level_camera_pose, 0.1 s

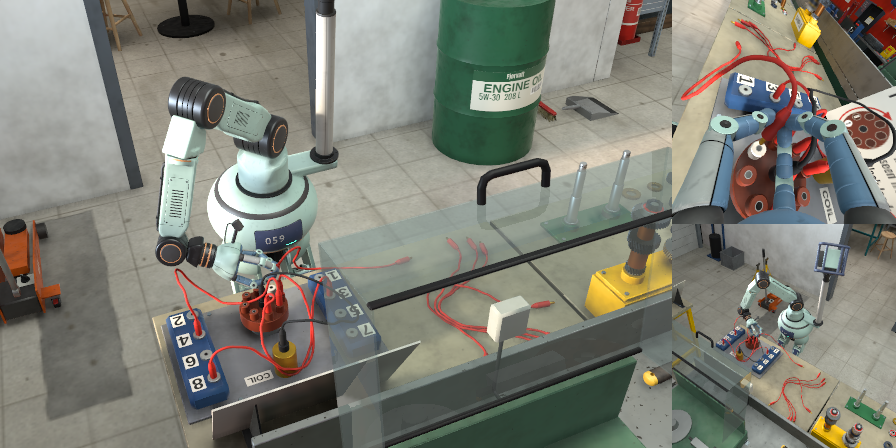R -186 1120 1290, 93 37 4, 5 -1 -100, 9, tips 0 -19 147, 7 6 144, -7 5 143. Base. Camera 1280, -2 60 80, 100 3 0
R454780573593537504505499400009t500500500i500500500m500500500 B500500500

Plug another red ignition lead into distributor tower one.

R453782572593537504505500400000t501524487i496484493m497490498
